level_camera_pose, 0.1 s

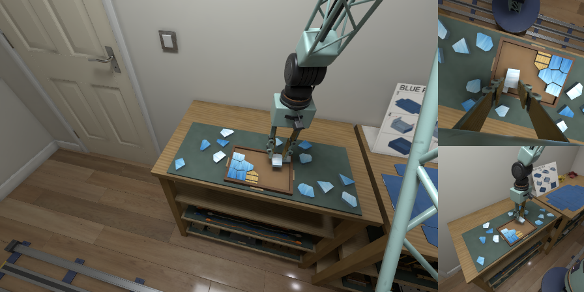R 234 585 510, 1 100 0, -99 1 11, 41. Camera 674, 0 73 68, 100 0 0
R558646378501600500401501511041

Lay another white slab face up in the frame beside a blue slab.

R553647380500600500409500542036
